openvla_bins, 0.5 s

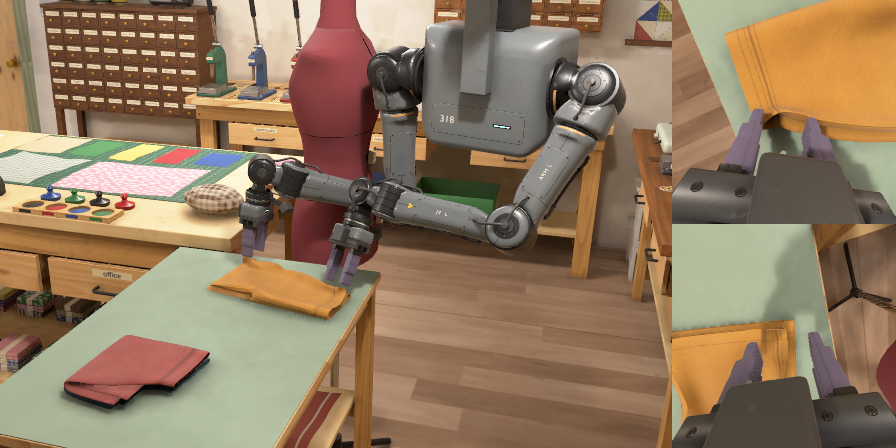R -211 63 1997, -13 95 28, 38 -21 90, 52. L 5 125 1829, -33 94 -9, -64 -15 76, 44. Base. Camera 795, 1 -94 -35

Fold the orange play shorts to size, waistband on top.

128 104 114 128 128 128 152 145 106 95 135 129 127 120 128 128 128
